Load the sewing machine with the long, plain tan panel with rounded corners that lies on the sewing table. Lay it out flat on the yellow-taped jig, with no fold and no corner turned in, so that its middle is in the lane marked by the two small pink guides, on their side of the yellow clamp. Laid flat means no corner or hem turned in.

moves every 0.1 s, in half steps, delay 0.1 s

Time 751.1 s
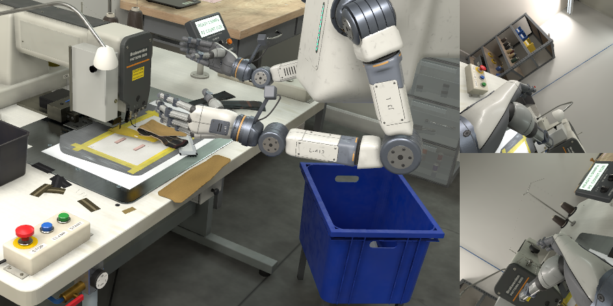C526 R484640698406485471471495596096t515488623i521606624m504606625r487607622l472604602e592622672 L487631587440486579579505561096t515512623i521394624m504394625r487393622l472396602e599635547

hold
L506500491
L513500477
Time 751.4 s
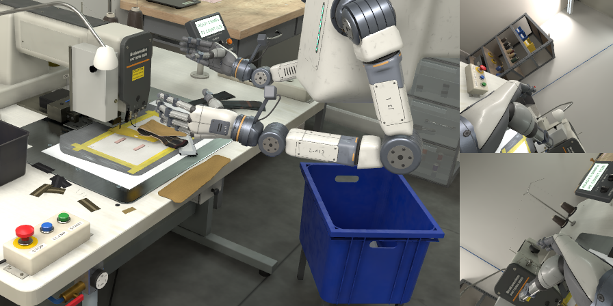C526 R484640698406485470471495596096t515488623i521606624m504606625r487607622l472604602e592622672 L487631586440486579579505561096t515512623i521394624m504394625r487393622l472396602e599635547

L526500458
L539500441
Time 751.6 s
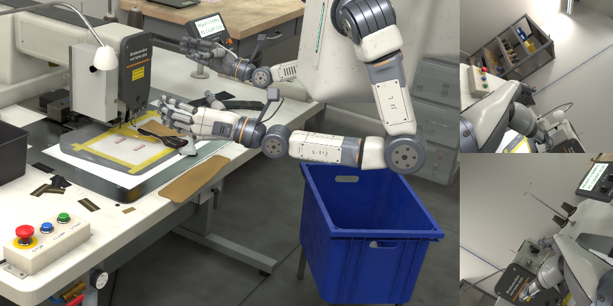C526 R484640698406485471471495596096t515488623i521606624m504606625r487607622l472604602e592622672 L489631583440486579579505561096t515512623i521394624m504394625r487393622l472396602e600634545

L546500429
L547498425
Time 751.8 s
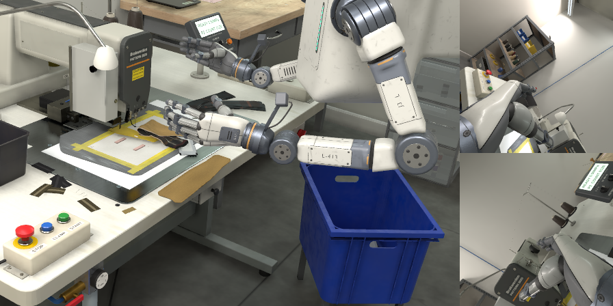C526 R484640698406485470471495596096t515488623i521606624m504606625r487607622l472604602e592622672 L493631576440487579579505561096t515512623i521394624m504394625r487393622l472396602e604631540

L540498436
L529500455
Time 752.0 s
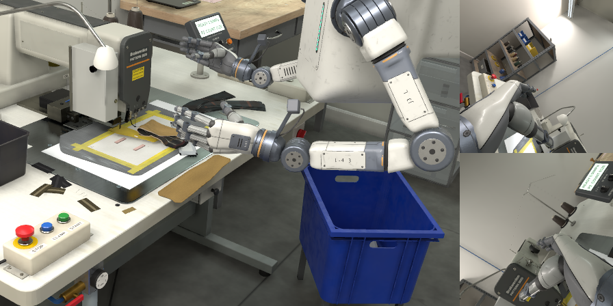C526 R484640698406485470471494596096t515488623i521606624m504606625r487607622l472604602e592622672 L498631568440487579579505561096t515512623i521394624m504394625r487393622l472396602e608626533

L517500474
hold
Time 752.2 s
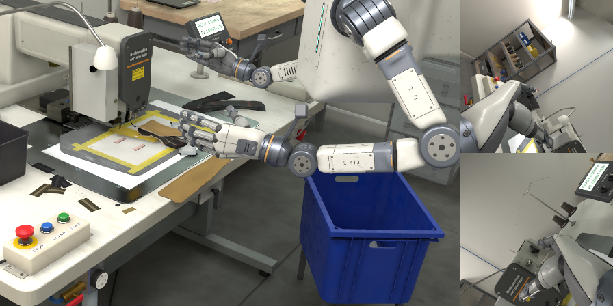C526 R484640698406485470471494596096t515488623i521606624m504606625r487607622l472604602e592622672 L501631564440487579579505561096t515512623i521394624m504394625r487393622l472396602e611622530

hold
L500500500
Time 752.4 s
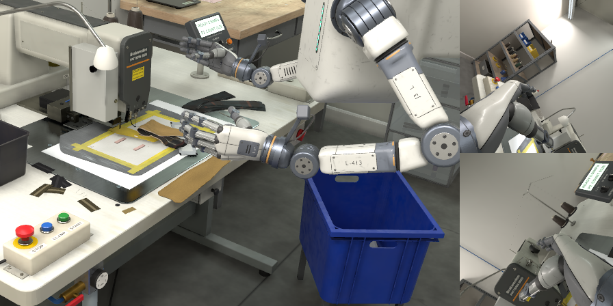C526 R484640698406485470471494596096t515488623i521606624m504606625r487607622l472604602e592622672 L501631563440487579579505561096t515512623i521394624m504394625r487393622l472396602e612621529

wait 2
Ri499500500m500491500r500498500
Ri497500500m500470494r500475500l501490505
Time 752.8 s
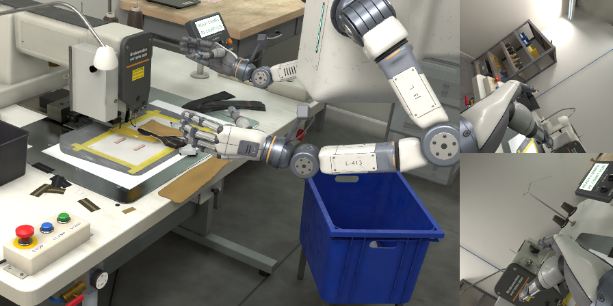C526 R484640698406485471471495596096t515488623i521606624m504606625r487607622l472604602e592622672 L502631563440486579579505561096t515512623i521394624m504394625r487393622l472396602e612621529

Ri495500500m501447474r501445484l504460505
Ri495500500m502448453r502440459l507438484
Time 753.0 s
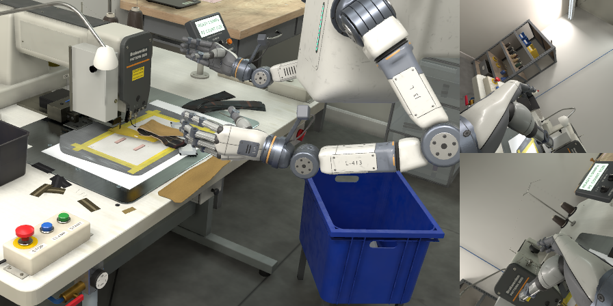C526 R484640698406485471471495596093t515488623i519606624m504586623r487592622l472599605e592622672 L502631563440487579579505561096t515512623i521394624m504394625r487393622l472396602e612621529

Rm502469456r503460446l506447457
Rm501490474r502486464l503474455
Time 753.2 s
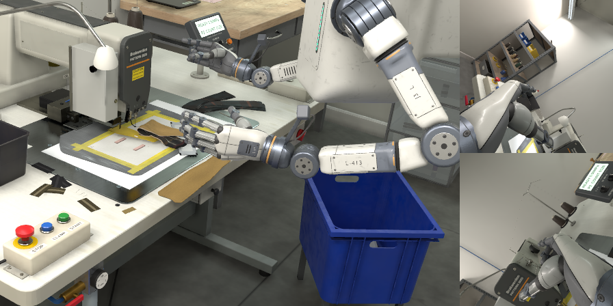C526 R484640698406485471471495596073t515488623i516605624m505548591r489545595l477551600e592622672 L502631563440487579579505561096t515512623i521394624m504394625r487393622l472396602e612621529

Rl500497472
Rr500500498l500500493
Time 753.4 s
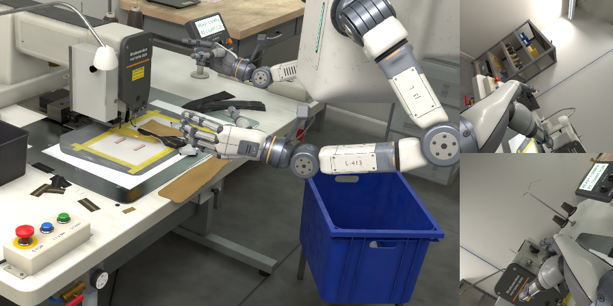C526 R484640698406485471471495596072t515488623i515605624m506544576r490540570l479538566e592622671 L502631563440487579579505561096t515512623i521394624m504394625r487393622l472396602e612621529

Rm500500499r500501496l500501496
R498502498
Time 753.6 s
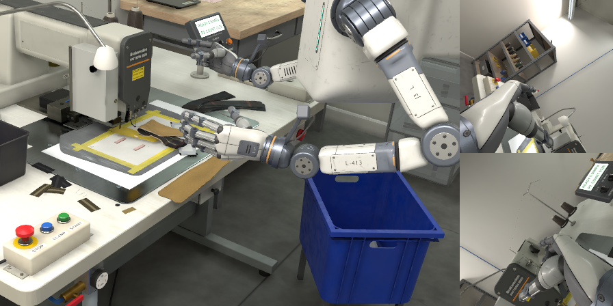C526 R484640698406485471471495596072t515488623i515605624m506544575r490540570l478538562e592622671 L502631563440487579579505561096t515512623i521394624m504394625r487393622l472396602e612621529

R494506493503498497500r500500498l501500498
R486512484507498492500r500500499l501500499
